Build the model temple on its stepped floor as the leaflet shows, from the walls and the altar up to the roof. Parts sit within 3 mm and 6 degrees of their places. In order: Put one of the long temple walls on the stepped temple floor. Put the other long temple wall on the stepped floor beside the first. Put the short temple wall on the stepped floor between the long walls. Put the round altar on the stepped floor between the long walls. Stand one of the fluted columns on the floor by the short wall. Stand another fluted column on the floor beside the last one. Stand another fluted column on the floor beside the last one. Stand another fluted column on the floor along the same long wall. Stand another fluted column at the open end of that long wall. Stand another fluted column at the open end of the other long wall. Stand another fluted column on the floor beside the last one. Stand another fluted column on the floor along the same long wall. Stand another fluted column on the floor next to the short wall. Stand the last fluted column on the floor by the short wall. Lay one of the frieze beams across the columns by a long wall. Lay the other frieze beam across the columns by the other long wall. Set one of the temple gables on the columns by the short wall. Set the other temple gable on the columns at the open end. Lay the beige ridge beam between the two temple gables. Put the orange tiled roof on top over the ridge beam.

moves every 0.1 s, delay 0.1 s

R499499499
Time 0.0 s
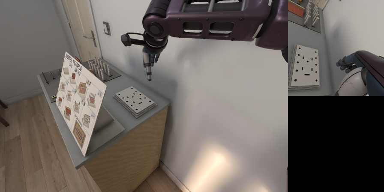C539 R502559355500600499492501600081t513490603i518589604m503590605r489590602l476588586e563515296 E495539

R499498499
R499493499e500493500
R499485499e500485500
R499478499e500479500
R499474498e500477499
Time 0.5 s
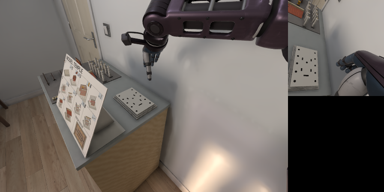C539 R502558355500600499492501600081t513490603i518589604m503590605r489590602l476588586e563516296 E495539

R499474498e500478499
R498476499e500479500
R498478499e500479501
R499477499e500477500
R499477499e500477500
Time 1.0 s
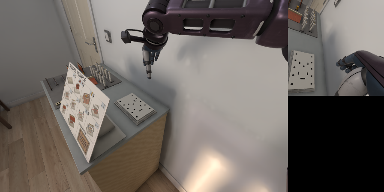C539 R502557355500600499492501600081t513490603i518589604m503590605r489590602l476588586e563516296 E495539

R499477499e500478500
R499478499e500478500
R499478499e500478500
R499479499e500479500
R499479499e500479500
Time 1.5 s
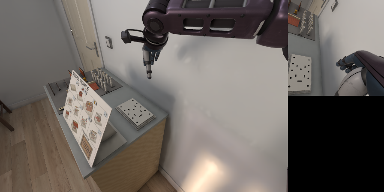C539 R502557355500600499492501600081t513490603i518589604m503590605r489590602l476588586e563515296 E495539

R499481499e501480501
R499486499e501482501
R499493499e501490501
hold
hold
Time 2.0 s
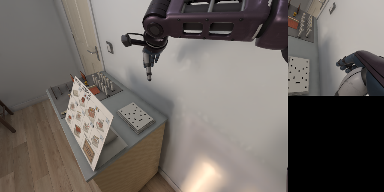C539 R502559355500600499492501600081t513490603i518589604m503590605r489590602l476588586e563515296 E495539

hold
hold
hold
B500504500
B501512500
B503522500
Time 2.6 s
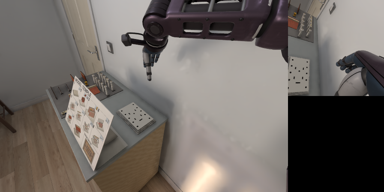C539 R502559355499600499492501600081t513490603i518589604m503590605r489590602l476588586e562515296 E495539

B504532500
B504541500
B505549500
R498499498 B506554500
B507560500
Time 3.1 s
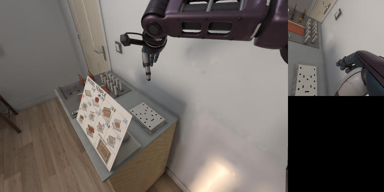C539 R502558355500600499492501600081t513490603i518589604m503590605r489590602l476588586e565515296 E495539

B507565500
B507567500
B507569500
B508570500
B508569500
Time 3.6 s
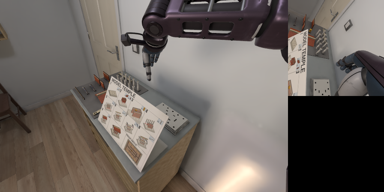C539 R502558355500600499492501600081t513490603i518589604m503590605r489590602l476588586e566515296 E495539

B507566500
B506561500
B506557500
B506551500
B505543500
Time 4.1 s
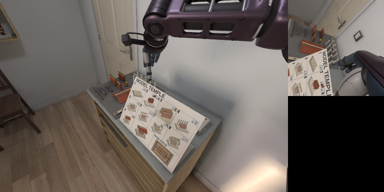C539 R503558355500600499492501600081t513490603i518589604m503590605r489590602l476588586e566515296 E495539

B504536500
B503527500
B502517500
B501508500
B503504499
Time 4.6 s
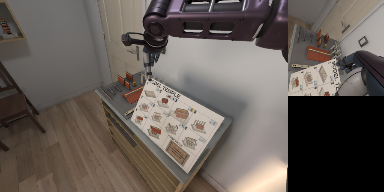C539 R503558355500600499492501600081t513490603i518589604m503590605r489590602l476588586e565515296 E495539

B508505498
B514510497
B520515496
B526520495
B532525493
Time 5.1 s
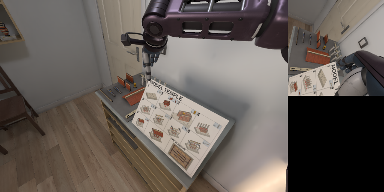C539 R502558355500600500491500600081t513490603i518589604m503590605r489590602l476588586e563515295 E495539

B537529492
B541531491
B546534490
B550537489
B553540488
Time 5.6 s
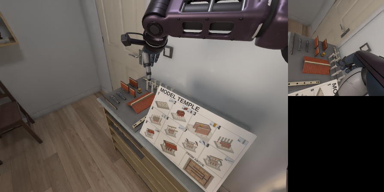C539 R502558355500600499492500600081t513490603i518589604m503590605r489590602l476588586e564515294 E495539

B555542488
B557543488
B557543488
B558544487
B558544487
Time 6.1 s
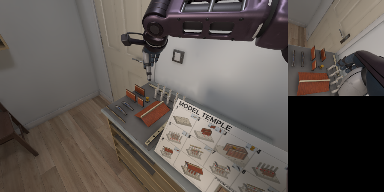C539 R502558355500600499492501600081t513490603i518589604m503590605r489590602l476588586e565515294 E495539

B558543487
B556542488
B554541489
B551538489
B548536489
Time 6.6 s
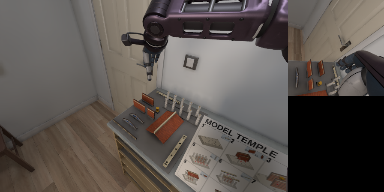C539 R502559355500600499492501600081t513490603i518589604m503590605r489590602l476588586e565515293 E495539

B543533490
B538529492
B533525493
B528522494
B522517495
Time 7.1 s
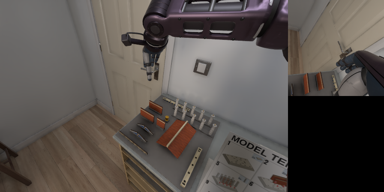C539 R503558354500600499492501600081t513490603i518589604m503590605r489590602l476588586e565515294 E495539

B516512497
B510508498
hold
hold
hold
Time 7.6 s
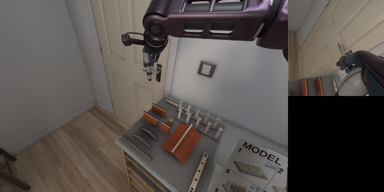C539 R503558354500600499492501600081t513490603i518589604m503590605r489590602l476588586e564515295 E495539

hold
hold
hold
hold
hold
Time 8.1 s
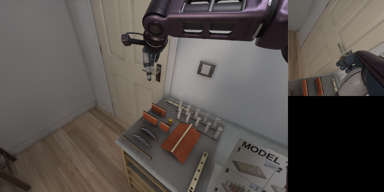C539 R502559355500600499492501600081t513490603i518589604m503590605r489590602l476588586e563515296 E495539

E498500
E483504
E455510
E420518
E390525
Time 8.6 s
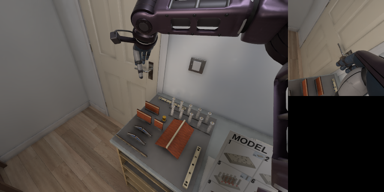C540 R490558355500600499482501598081t513490603i518589604m503590605r489590602l476588586e556514302 E489540

E371529
E368530
E380527
E406521
E442513
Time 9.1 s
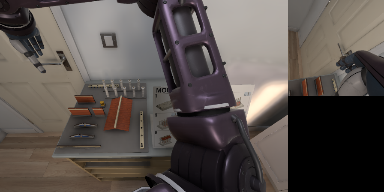C548 R417555325500600499426501567081t513490603i518589604m503590605r489590602l476588586e501512323 E452548

hold
hold
hold
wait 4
Rr500499500
Ri501500500m501500500r500483501l501493503
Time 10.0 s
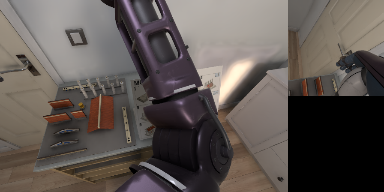C550 R404555312500600499417501556081t513490603i518589604m503590605r489590602l476588586e488511323 E444550

Ri502500500r501456489l503469505
Rm502500500r502447464l506449488
Rr502465456l505455464
Rr501488467l504478461
Rl501497477
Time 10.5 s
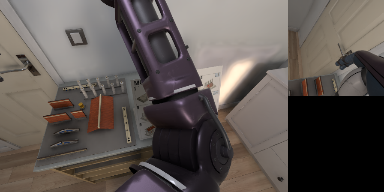C550 R404555312500600499417501556081t513490603i520589604m505590605r491533564l483532565e488511323 E444550

Rr500500496l500501493
Rr500500498l500501498
R501501499499500500500l500500499
R502504500497500500500l500500499
R505508502495500500500e505512512
R509512506492499500500e509519518
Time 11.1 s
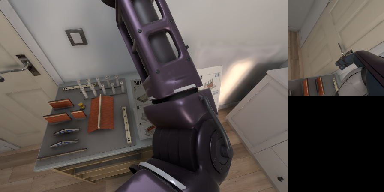C550 R405555313500600497417502556081t513489603i520589604m505590605r491533556l482533551e488512324 E444550

R512515509489499501500e514524523
R516519511486500501500e518530526
R520522514485502501500e523536527
R525524518484503502500e530541527
R530524522483504503500e538546526
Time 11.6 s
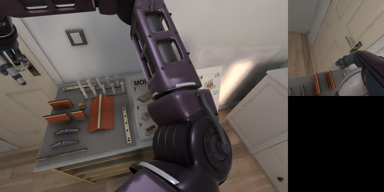C550 R411564317499597477417512555081t513489603i520589604m505590605r492533556l482533550e496525335 E444550

R537525526483505504500e547547522
R544526530485507504500e553544515
R550525532488510503500e560542508
R557524532490512503500e565537500
R563522531493513502500e567528492
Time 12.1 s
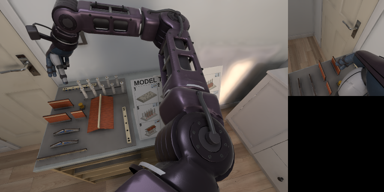C550 R431577331488587453422522559081t513489603i520589604m505590605r492533556l482533550e521548344 E444550

R568518530496514500500e569517484
R570514526500514498500e567507476
R572509522503514496500e563499470
R570504517506512493500
R567498512508511491500
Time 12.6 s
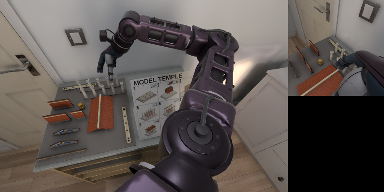C550 R465585346476585453439524576081t513489603i520589604m505590605r492533556l482533550e555556335 E444550

R561493507509510489500e542465461
R554489503510508488500e533452461
R550485500511506486500e526445460
R540482496511504487500e516455465
R530485496509503488500e509467473
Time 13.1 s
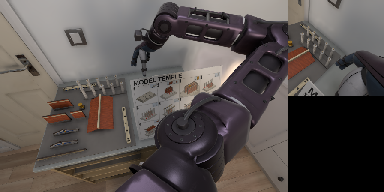C550 R496582350486595471457520588081t513489603i520589604m505590605r492533556l482533550e575541316 E444550

R522487497507502489500e505472478
R516489497505501491500e502477483
R510492497504501494500e500484488
R505495498502501496500e500490493
R501498499501500498500
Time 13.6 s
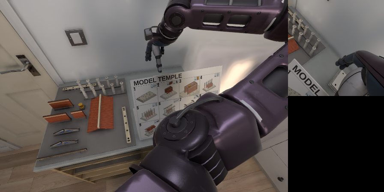C550 R508576349501599484463516592081t513489603i520589604m505590605r492533556l482533550e578527305 E444550

hold
hold
R499500499
R500500499t500504501i500495501m500495500
R508504503497501499500t500512501i500485501m500488500
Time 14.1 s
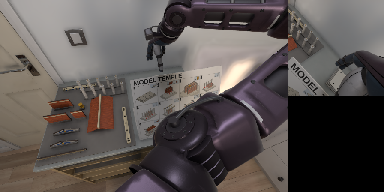C550 R509576349503599484463515592081t513490603i520589604m505589605r492533556l482533550e577526304 E444550

R518509509494503497500m500488500
R529514516491505495500t500512500i500489500m500488500
R536517521488506494500t500511500i500489500m500488500
R538518520486507494500t500513500i500488500m500488500
R536517516486506494500t500513500i500489500m500488500e492494507
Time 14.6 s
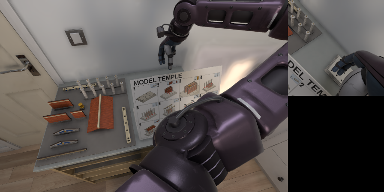C550 R523582356507595469471532590050t513507605i520568606m505570605r492533556l482533550e578527304 E444550

R530514508487505494500t500505500i500499500m500498500e489487506
R523510502489504495500t501515497i500494498m500493498r500501498l500500498e489486505
R513505499t500503500i500498500m500497500r500501500l500500499e493492503
R504501500498501498500t500505499i500495499m500496499
Rt501516495i499489498m499490497r500500499l501500499
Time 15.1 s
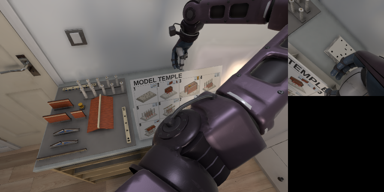C550 R535587358511587452480549585026t513522604i520559605m505560605r492534555l482533549e574522306 E444550

Rt500498501i500501501m500500501r500500501l500500501
Ri500504501l500500501
R499500499r500500501l500500501
R499501499t499498501i501500500m500499500
R499505498t500506499i500496500m500496499r500500499
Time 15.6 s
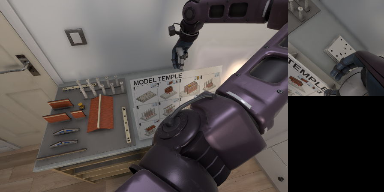C550 R535587358511587452481550585027t513520605i519559605m505559606r492534556l482533550e574522306 E444550

R499511497500500501500t500505500i500497500m500496500
R499517493t500504500i500495500m500495500
R500519490t500501500i500499500m500499500
R501514491t500509498i500495499m500496499r500500499l500500499
R500508494t500504500i500495500m500495500r500500501l501500500
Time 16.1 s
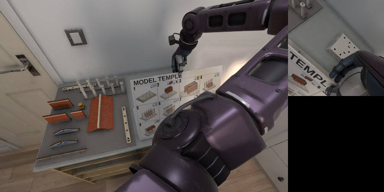C550 R536594355511587452480550585016t513526604i520554605m505554605r492534555l482533550e574523306 E444550

R499504497t500503500r500500501
Rt500496501i500496501m500496501l500500501
Ri500495500m500495500
Ri500494500m500495500
Rt500499500i500494500m500494500
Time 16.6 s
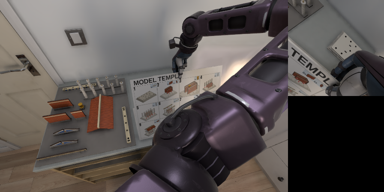C550 R536596355511587452480549585007t513527605i520547606m505547606r492534556l482533550e575523306 E444550

Rt501510497i499496498m500497498r500500499l501500499
Rt500505500i500498500m500498500l501500500
Rt500504500
Rt500504499i499496499m500496499
R498499499t501512495i497491496m499492495r500500498l500500498
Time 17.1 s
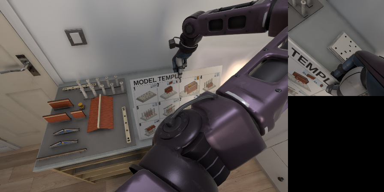C550 R536595355511587452480549585001t513530605i520543606m505543606r492534555l482533550e575523306 E444550

Rt502519492i497489495m499490494
R498499499t502519492i498492496r500500497
Rt503521491i498491496m498491495l501500498
Rm497491496r500500498
Rr500500498l501500498
